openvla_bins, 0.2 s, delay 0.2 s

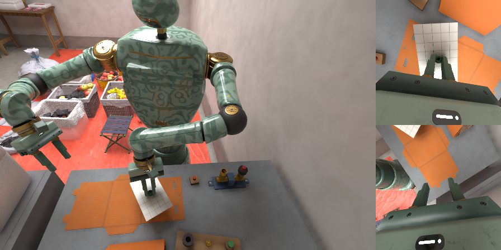R -418 118 579, 32 83 45, -23 53 -82, 48. L -137 239 644, 4 92 40, -96 15 -25, 16. Base. Camera 709, 6 -74 -67

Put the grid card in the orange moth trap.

124 164 137 136 105 132 110 105 134 136 127 146 145 0 128 128 128
